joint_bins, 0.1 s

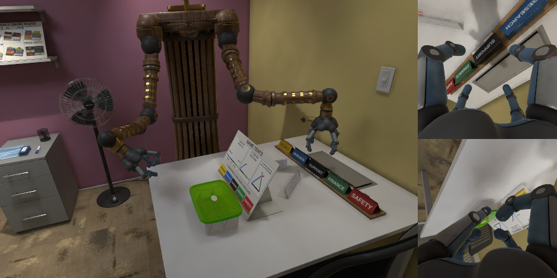R joints 12 24 7 77 38 -112 -103, 687 -236 156, -2 65 -76, -10 75 65, 15, tips 0 0 179, 35 0 132, 0 34 132, -34 0 132. L joints 0 54 78 79 -52 -92 -61, 603 673 178, 1 1 -100, -97 -23 -2, 132, tips 0 76 179, 76 0 179, 0 -76 179, -75 0 179. Torso joints 454. Base. Camera 1748 -27 814, -90 6 -42, 9 99 -5

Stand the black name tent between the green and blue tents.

done
